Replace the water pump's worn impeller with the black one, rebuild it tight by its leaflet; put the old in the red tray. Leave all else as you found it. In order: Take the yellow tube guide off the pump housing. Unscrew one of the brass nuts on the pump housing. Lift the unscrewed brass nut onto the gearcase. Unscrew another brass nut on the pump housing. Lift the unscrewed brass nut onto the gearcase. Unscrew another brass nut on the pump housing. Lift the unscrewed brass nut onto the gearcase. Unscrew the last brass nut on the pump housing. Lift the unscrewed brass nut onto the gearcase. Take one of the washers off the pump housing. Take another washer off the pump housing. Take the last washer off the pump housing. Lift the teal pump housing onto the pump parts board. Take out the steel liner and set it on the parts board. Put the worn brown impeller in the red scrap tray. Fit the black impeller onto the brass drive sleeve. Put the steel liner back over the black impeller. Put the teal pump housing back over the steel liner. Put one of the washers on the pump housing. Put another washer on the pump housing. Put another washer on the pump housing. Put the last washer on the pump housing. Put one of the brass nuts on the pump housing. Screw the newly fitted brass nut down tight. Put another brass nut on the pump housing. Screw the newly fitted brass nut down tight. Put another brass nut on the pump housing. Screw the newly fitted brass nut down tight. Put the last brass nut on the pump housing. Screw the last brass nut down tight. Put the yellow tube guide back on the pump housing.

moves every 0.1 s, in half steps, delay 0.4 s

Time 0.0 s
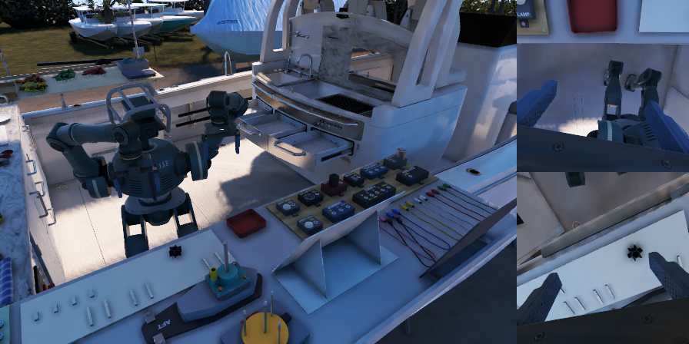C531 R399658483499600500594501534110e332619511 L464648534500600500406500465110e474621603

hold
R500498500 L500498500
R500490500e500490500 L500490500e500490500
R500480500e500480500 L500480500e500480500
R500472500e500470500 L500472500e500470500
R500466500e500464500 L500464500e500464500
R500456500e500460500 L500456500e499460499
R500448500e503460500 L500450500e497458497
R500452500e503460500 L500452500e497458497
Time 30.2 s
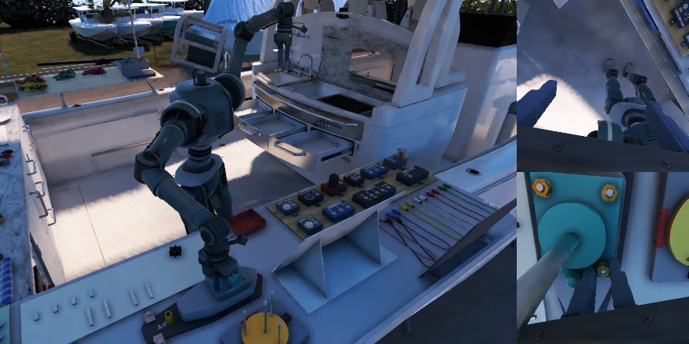C531 R472697418499600500567500425013e418623467 L527585644500600500470500405110e479559696

R500500500500390500500e500494500 Le500502500
R500500500500406500510
R500500500500484500506
R500500500500566500500
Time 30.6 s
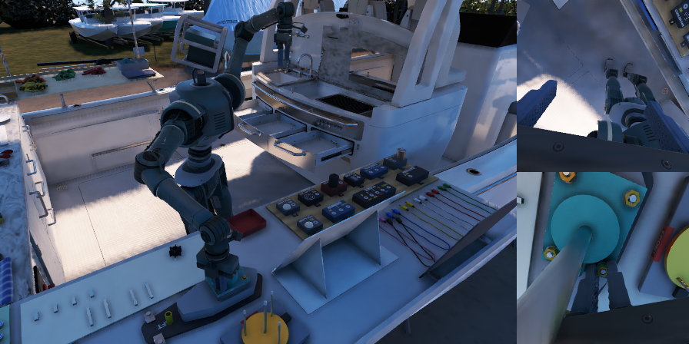C531 R472697418499600500598501481012e418623467 L527585644500600500470500405110e479559696

R500500500500602500500
R500500500500610500500
R500500500500610500500
R500500500500594500491
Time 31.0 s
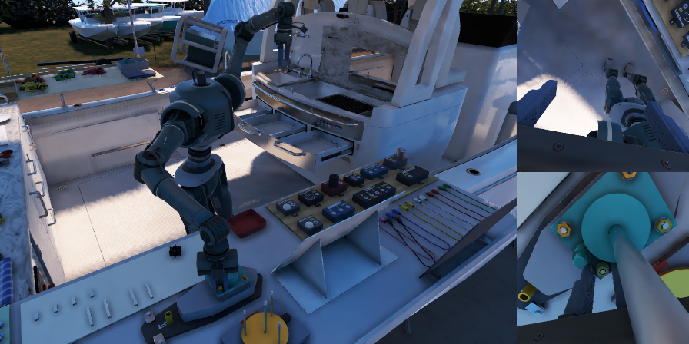C531 R472697418500600500600500495022e418622467 L527585644500600500470500405110e479559696

R500500500500516500500
R500500500500434500500
R500500500500398500500
R500500500500392500496
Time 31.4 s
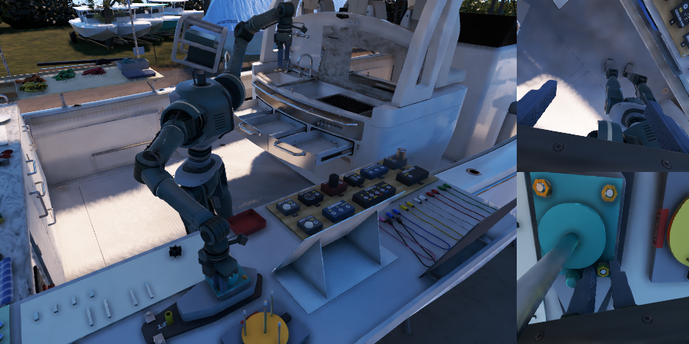C531 R472697418499600500567500426013e418623467 L527585644500600500470500405110e479559696

R500500500500390500500e500494500 Le500502500
R500500500500406500510
R500500500500484500506
R500500500500566500500
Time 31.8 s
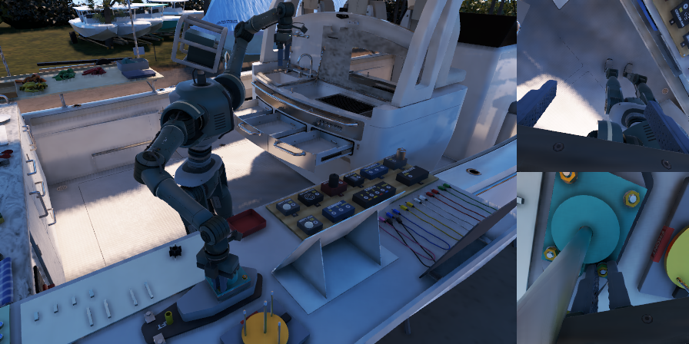C531 R472697418500600500598500480012e418623467 L527585644500600500470500405110e479559696

R500500500500602500500
R500500500500610500500
R500500500500610500500
R500500500500594500491
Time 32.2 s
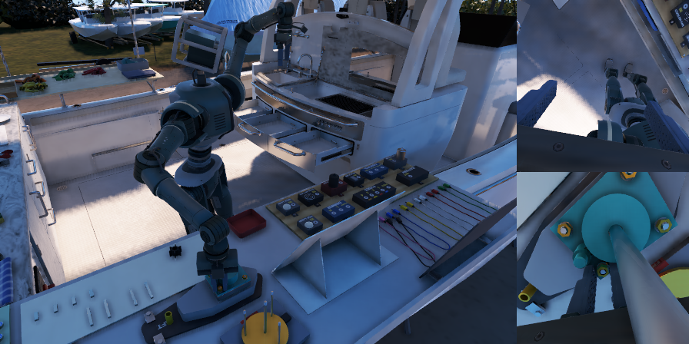C531 R472697418500600500600500495018e418622467 L527585644500600500470500405110e479559696

R500500500500516500500
R500500500500434500500
R500500500500398500500
R500500500500390500496e500494500 Le500502500
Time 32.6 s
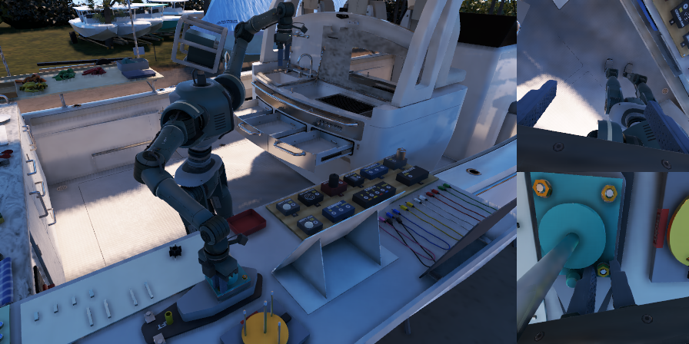C531 R472697418499600500567500425013e418623467 L527585644500600500470500405110e479559696

R500500500500390500500
R500500500500406500510
R500500500500484500506
R500500500500566500500
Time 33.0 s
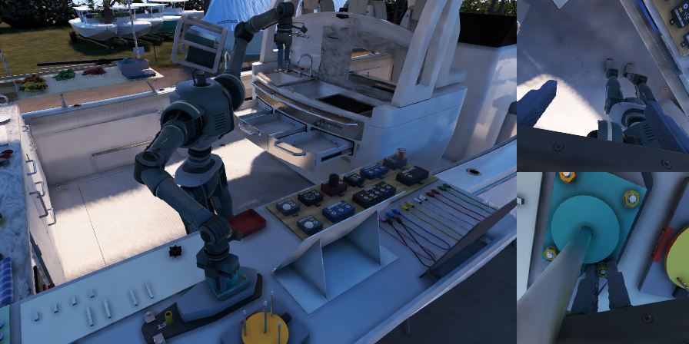C531 R472697418500600500598500481012e418622467 L527585644500600500470500405110e479560696

R500500500500602500500
R500500500500610500500
R500500500500610500500
R500500500500594500491
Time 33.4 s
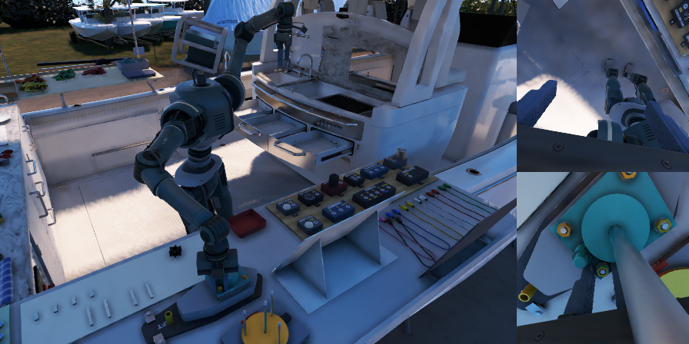C531 R472697418500600500600500495018e418622467 L527585644500600500470500405110e480560696

R500500500500516500500
R499500499500434500500
R499500499500398500500e500496500
R499500499500392500496
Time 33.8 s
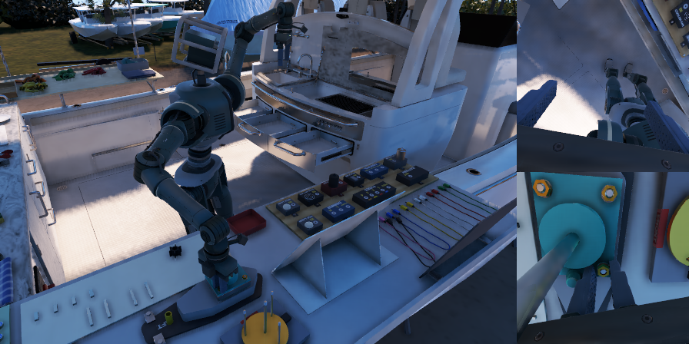C531 R472697418500600500567500425013e418623467 L527585644500600500470500405110e480560696

R500500500499390501500
R500500500499398501500
R500500500500436500500
hold
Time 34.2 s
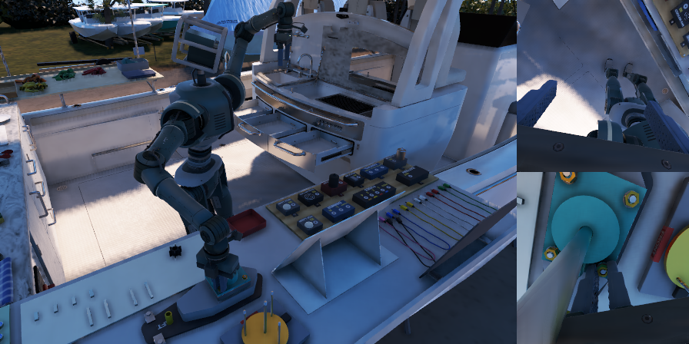C531 R472697418500600500598500480012e418622467 L527585644500600500470500405110e480559696

hold
hold
R501500499500546500510
R501500499500592500506
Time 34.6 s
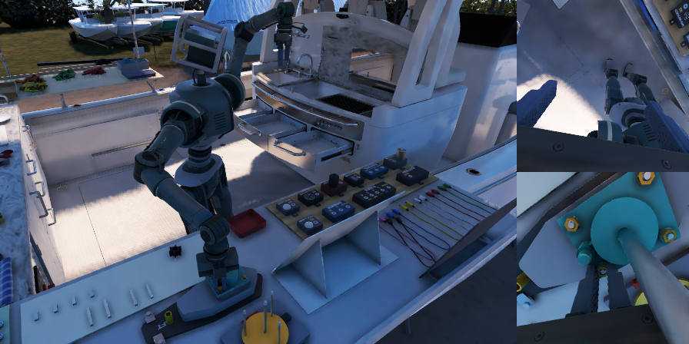C531 R472697418499600500596501529012e418623467 L527585644500600500470500405110e480559696

R500500500500608500500
R499502501500610500500
R500500500500610497500
R500498500500594497491
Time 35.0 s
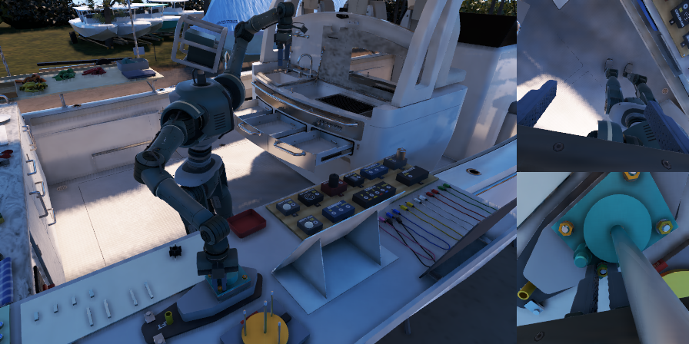C531 R472697418499600500600501495021e418623467 L527585644500600500470500405110e480559696

R500500500500516500500
R499500501500434503500
R499500501500398500500
R500500500500392500496
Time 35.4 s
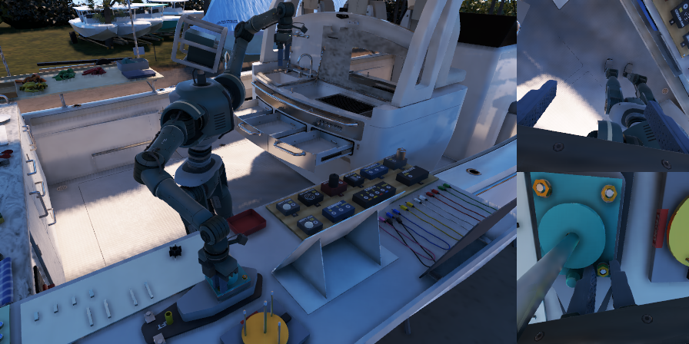C531 R472697418500600500567500426013e418623467 L527585644500600500470500405110e480559696

R500500500500390500500
R500500500500406500510
R500500500500484500506
R500500500500566500500e503492500 Le500500500
